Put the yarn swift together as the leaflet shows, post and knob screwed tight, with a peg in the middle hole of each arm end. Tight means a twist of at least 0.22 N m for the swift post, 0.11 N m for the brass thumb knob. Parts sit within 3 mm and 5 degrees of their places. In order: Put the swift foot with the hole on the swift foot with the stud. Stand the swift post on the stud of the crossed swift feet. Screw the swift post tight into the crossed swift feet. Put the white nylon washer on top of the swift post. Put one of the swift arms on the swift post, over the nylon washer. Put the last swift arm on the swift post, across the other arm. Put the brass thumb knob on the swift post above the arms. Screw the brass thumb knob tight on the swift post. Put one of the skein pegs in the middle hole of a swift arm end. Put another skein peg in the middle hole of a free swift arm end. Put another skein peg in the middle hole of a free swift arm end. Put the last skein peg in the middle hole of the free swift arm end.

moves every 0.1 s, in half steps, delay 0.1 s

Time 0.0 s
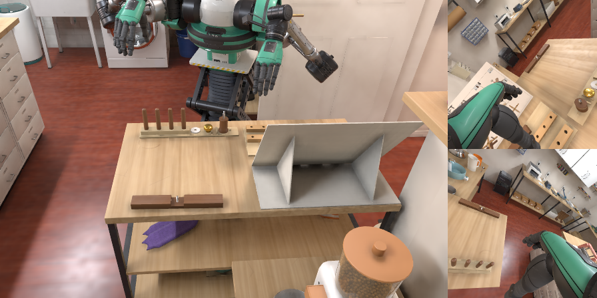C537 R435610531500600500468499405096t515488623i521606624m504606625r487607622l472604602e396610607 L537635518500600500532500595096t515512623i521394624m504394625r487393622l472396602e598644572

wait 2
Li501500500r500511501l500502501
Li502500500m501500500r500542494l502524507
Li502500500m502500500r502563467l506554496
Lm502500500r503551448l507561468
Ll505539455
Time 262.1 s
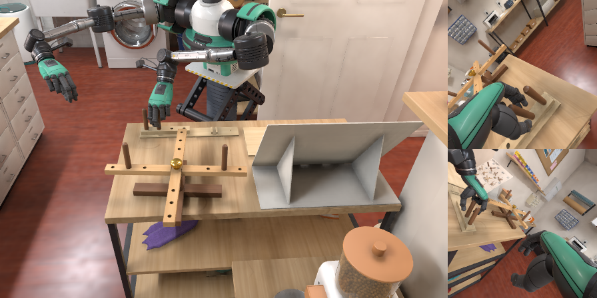C537 R375652519522594474562466430044t515517625i524577625m506577625r490540566l479539559e380620622 L447676523500600501523499597017t515469624i524437626m506438626r490459566l479461560e524604506

Lt500498500i500504500m500503500r500501500l500501500
Lt500499501i500503501m500503501r500500501l500500501
Lt500499501i500503501m500503501l500500501
Lt500498499i500502499m500501499
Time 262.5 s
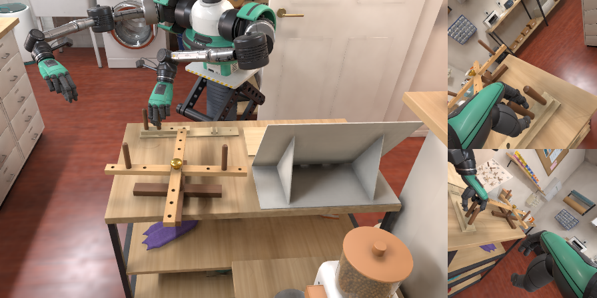C537 R375652519522594474562466430044t515517625i524577625m506577625r490540566l479539559e380620622 L447676523500600500523499597013t515467624i524439626m506440625r490460566l479461560e524604506

Lt501491497i499505498m500505498r500500498l500500498
Lt500499500i500502500m500501500r499500500l501500500
Lt500494499i499504500m500503500r500500499l500500499
Lt501489497i499507498m500505498r500500497l500500498
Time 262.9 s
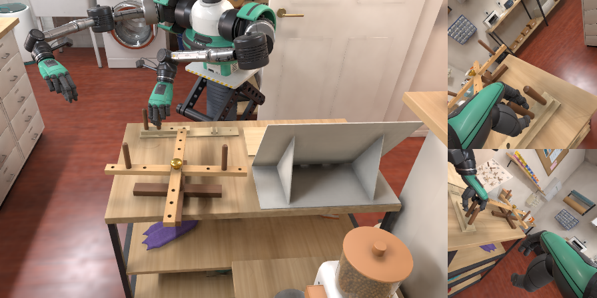C537 R375652519522594474562466430044t515517625i524577625m506577625r490540566l479539559e380620622 L447676523500600500523499597009t515465624i524440625m506441625r490460565l479461559e524604506

L500492500t501487496m500506497l501500497
L500478500t501489497i499506498m500505498r500500497
L500470500t501492498i499505499m500504499r500500497l501499498
L501470501t501494498i499504499m500503499l500500498
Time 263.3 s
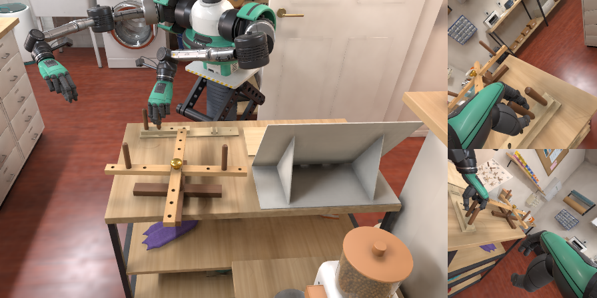C537 R375652519522594474562466430044t515517625i524577625m506577625r490540566l479539559e380620622 L447673523500600501523499597007t515464624i524441625m506442625r490460562l479461556e525602507

L501478501t500497499i499503499m500502499r500500497l500500498
L500490500m500501499r500499498l500499498
Ll500499499
Lt501497499i500502499r499499501l500499501
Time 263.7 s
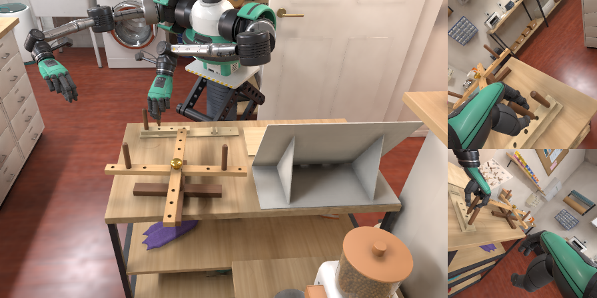C537 R375652519522594474562466430044t515517625i524577625m506577625r490540566l479539559e380620622 L448669523500600500523500597009t515465624i524441626m506442625r491460559l479460554e526601507

Lm500501500l500500502
L501484499t501496499i500503499
L503458494t501495499e514476503
L505436477t501494499i499504499m500502499l500500499e528472502
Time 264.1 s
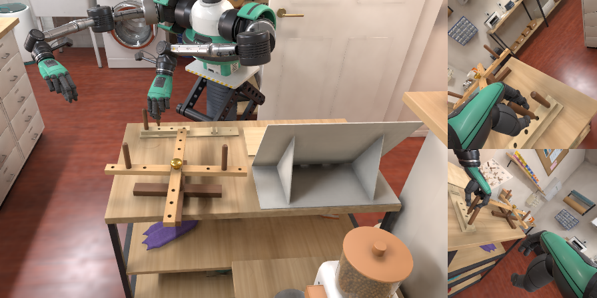C537 R375652519522594474562466430044t515517625i524577625m506577625r490540566l479539559e380620622 L447668523500600500523500597009t515466624i524441625m506442625r490459560l478459555e526601507

L510426452r500500499e547472503
L517440428499500501500t500496499
L521458409i499503499
L525478399499498501500
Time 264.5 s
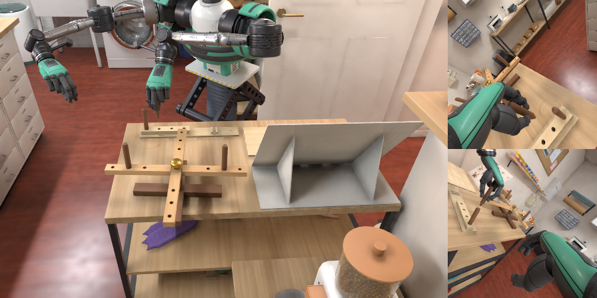C537 R375652519522594474562466430044t515517625i524577625m506577625r490540566l479539559e380620622 L450654513500600500523500597008t515465624i524441625m506442625r490459560l478459554e535595507

L525484396t501497499r500500501l501500501
L525488396499498501500i500502500m500501500e544506503
L525488396t501498500r500500502l501501502
L525486396497498503500t501497499
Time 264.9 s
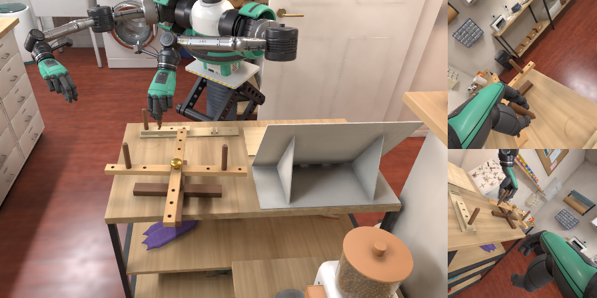C537 R375652519522594474562466430044t515517625i524577625m506577625r490540566l479539559e380620622 L455650490499600500522500598009t515466624i524441626m506442625r490459560l479459555e546598507

L525488396
L523486395496498501500t500498499i499502499r500500501
L525486396l500500501
L525486396496498501500t500499500m500500499r500500501e501502499
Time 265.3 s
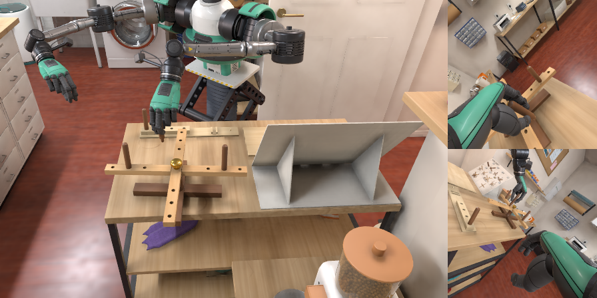C537 R375652519522594474562466430044t515517625i524577625m506577625r490540566l479539559e381620622 L460648467498600499521502598009t516466624i524441626m506442625r490459562l479460556e551600508

L525486396t500497499e491500497
L523484398497498503500t501495499i499503499m500501500e484498496
L522486396t501493498m500502500r500500498l500500499
L522484396496498501500t501491498i499504499m500503499r500500497l501499498
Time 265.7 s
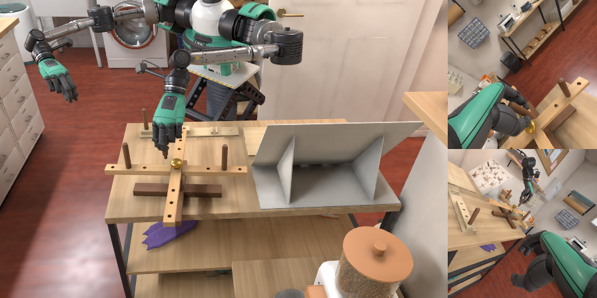C537 R375652519522594474562466430044t515517625i524577625m506577625r490540566l479539559e380620622 L466645444497600498520503598009t515466624i524441626m506442625r490459563l478460557e549600507

L523486398t501492498
L521498406496498501500t501494499r500500497l501499498
L517524419t501496499i500504499m500502499r500499498l500500498
L510542443496500501500t500497499i500503499m500501500r500499499l500500499
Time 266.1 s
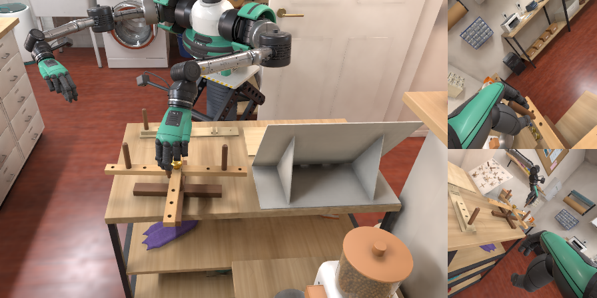C537 R375652519522594474562466430044t515517625i524577625m506577625r490540566l479539559e380620622 L471643422496600497519504598008t516465624i524441626m506442625r490459560l479459555e540602506

L502546474t500498499r500500501l500500501
L497534494i499502499r500500502l500501502
L499516501t501498500r500500503
Lm500500499l501501502
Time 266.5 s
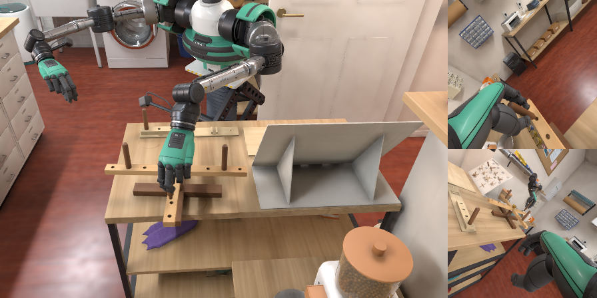C537 R375652519522594474562466429044t515517625i524577625m506577625r490540566l479539559e380620622 L472652414496600496519505598009t515466624i524441626m506442625r490459560l478460555e535607505

Lt501496499
Lt500497499
hold
Lt500495499i500503499m500502500
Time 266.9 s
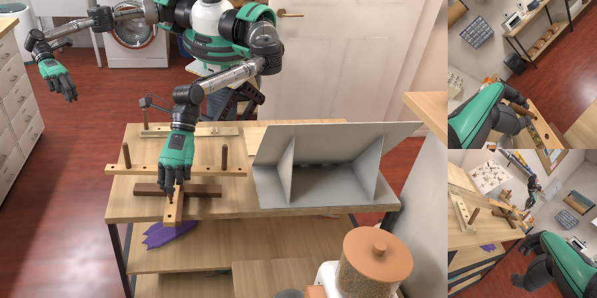C537 R375652519522594474562466430044t515517625i524577625m506577625r490540566l479539559e380620622 L472653414496600495519506598009t516466624i524441626m506442624r490459562l479461557e535607505

L500500500504500501500t501494498r500500499l500499499
L501502499507500501500t501493498i499504499r500500498l500499498
L500504497507500501500t501495498r500500497
L500504497507500501500t501496499
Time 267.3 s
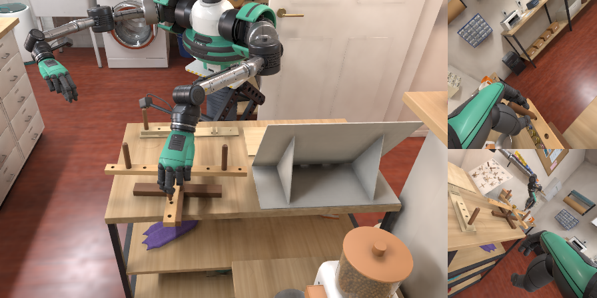C537 R375652519522594474562466430044t515517625i524577625m506577625r490540566l479539559e380620622 L472653414495600499519502598008t515465624i524441626m506442625r490459561l479460555e533607505

L501502499506500500500i499503499r500500499
L501502499506500500500
hold
Lr500500501
